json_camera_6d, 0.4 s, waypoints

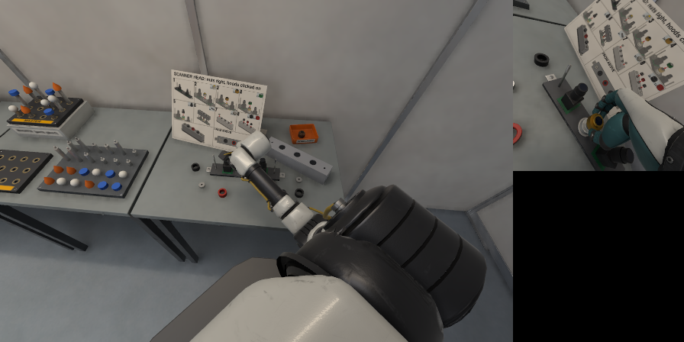R -48 -34 847, 0 60 80, -33 -75 57, 26, tips 15 25 124, 24 66 125, 6 66 125, -10 42 57, -22 40 52. Base. Head -41 53. Camera 1539, 0 -60 -80
{"arm": {"position": [-0.048, -0.034, 0.847], "rotation": [-0.943, 0.268, -0.198, -0.333, -0.752, 0.568], "gripper": 0.026, "thumb": [0.015, 0.025, 0.124], "index": [0.024, 0.066, 0.125], "middle": [0.006, 0.066, 0.125], "ring": [-0.010, 0.042, 0.057], "little": [-0.022, 0.040, 0.052]}, "base": [0.000, 0.000, 0.000], "head": [-0.719, 0.921]}

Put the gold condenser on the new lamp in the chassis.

{"arm": {"position": [-0.047, -0.032, 0.848], "rotation": [-0.943, 0.269, -0.197, -0.333, -0.753, 0.567], "gripper": 0.011, "thumb": [0.016, 0.041, 0.119], "index": [0.023, 0.058, 0.123], "middle": [0.005, 0.059, 0.122], "ring": [-0.010, 0.042, 0.057], "little": [-0.021, 0.041, 0.051]}, "base": [0.000, 0.000, 0.000], "head": [-0.719, 0.920]}
